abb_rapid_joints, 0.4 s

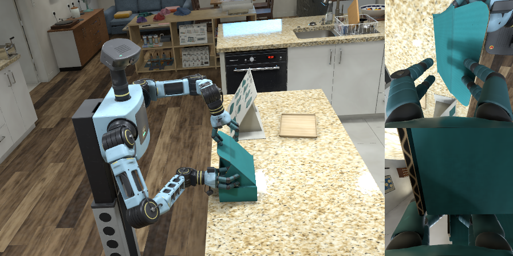R joints 19 39 -70 116 -56 -71 5, 499 -121 1029, 100 -3 -7, 3 100 2, 0, tips 18 -7 130, 19 6 130, -19 6 128, -19 -6 127. L joints 88 14 -76 96 74 -101 77, 475 -13 1160, 26 0 -96, -96 2 -26, 52, tips 18 33 130, 19 -35 131, -19 -35 131, -19 33 130. Torso joints 816. Base. Camera 480 -1425 1969, -10 88 -46, 99 5 -10
T_ROB_R: MoveAbsJ [19.4,39.5,-69.7,116.3,-56.1,-70.5,4.5], vmax, fine, tool0;
T_ROB_R: g_MoveTo 0.0;
T_ROB_R: Set_thumb [18.4,-6.5,129.5];
T_ROB_R: Set_index [18.6,5.7,129.8];
T_ROB_R: Set_middle [-18.6,6.4,128.3];
T_ROB_R: Set_ring [-18.6,-5.7,127.4];
T_ROB_L: MoveAbsJ [87.8,14.2,-75.7,96.0,73.8,-100.8,76.9], vmax, fine, tool0;
T_ROB_L: g_MoveTo 51.8;
T_ROB_L: Set_thumb [18.4,33.2,130.4];
T_ROB_L: Set_index [18.6,-34.8,131.1];
T_ROB_L: Set_middle [-18.6,-35.0,131.0];
T_ROB_L: Set_ring [-18.6,33.1,130.5];
Set_torso [815.7];
Set_base [0.0,0.0,0.0];

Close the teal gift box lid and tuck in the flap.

T_ROB_R: MoveAbsJ [19.5,39.4,-69.4,116.5,-55.6,-70.6,4.3], vmax, fine, tool0;
T_ROB_R: g_MoveTo 0.4;
T_ROB_R: Set_thumb [18.4,17.7,114.4];
T_ROB_R: Set_index [18.6,-32.3,97.8];
T_ROB_R: Set_middle [-18.6,-26.5,102.4];
T_ROB_R: Set_ring [-18.6,25.1,102.7];
T_ROB_L: MoveAbsJ [83.5,15.6,-79.0,99.6,70.3,-97.8,79.4], vmax, fine, tool0;
T_ROB_L: g_MoveTo 54.6;
T_ROB_L: Set_thumb [18.4,36.3,131.4];
T_ROB_L: Set_index [18.6,-34.7,131.1];
T_ROB_L: Set_middle [-18.6,-35.2,131.1];
T_ROB_L: Set_ring [-18.6,36.3,131.3];
Set_base [0.1,-0.1,0.0];
